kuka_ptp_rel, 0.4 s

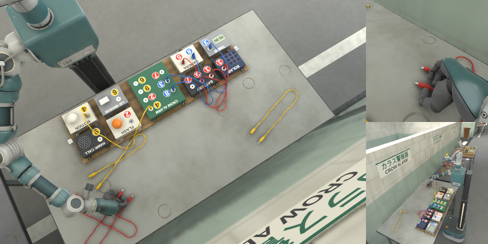R joints 43 43 -63 65 107 -41 -23, 582 -162 -5, -22 44 -87, 90 44 -1, 12, tips 17 28 106, 18 66 107, 6 44 75, -10 40 66, -21 39 59. Torso joints 793. Base. Camera 687 108 1187, -20 13 -97, 52 85 0

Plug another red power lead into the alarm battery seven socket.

PTP_REL {A1 -0.62, A2 -0.97, A3 0.50, A4 -1.66, A5 0.40, A6 -0.02, A7 -1.60}
